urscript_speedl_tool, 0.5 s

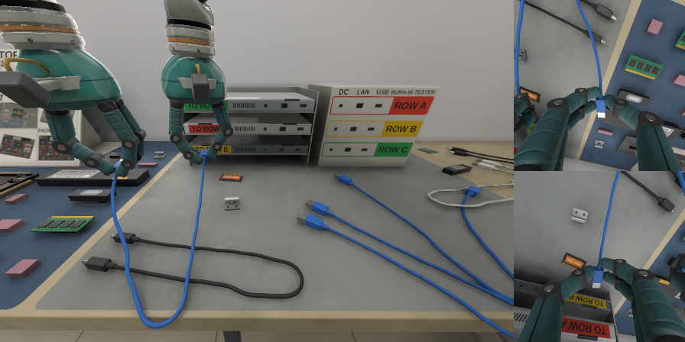R -99 120 292, -8 100 6, -91 -4 -41, 8, tips 0 -15 145, 12 9 146, -12 11 147. L -218 118 240, 2 99 10, -97 5 -24, 7, tips 0 15 145, 12 -6 147, -12 -11 147. Base. Head 0 29. Camera 200, 0 48 88, 100 0 0

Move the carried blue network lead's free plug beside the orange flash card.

speedl(in_tool([-0.013, -0.001, 0.100, 0.00, 0.00, 0.00]), a=5) # right
rq_move(255) # right
set_thumb([0.000, 0.000, 0.000]) # right
set_index([0.000, 0.000, 0.000]) # right
set_middle([0.000, 0.000, 0.000]) # right
speedl(in_tool([-0.011, -0.001, 0.102, 0.00, 0.00, 0.00]), a=5) # left
rq_move(255) # left
set_thumb([0.000, 0.008, 0.004]) # left
set_index([0.000, -0.005, 0.004]) # left
set_middle([0.000, -0.005, 0.002]) # left
set_base([0.000, 0.000, 0.000])
set_head([0.00, 0.00])
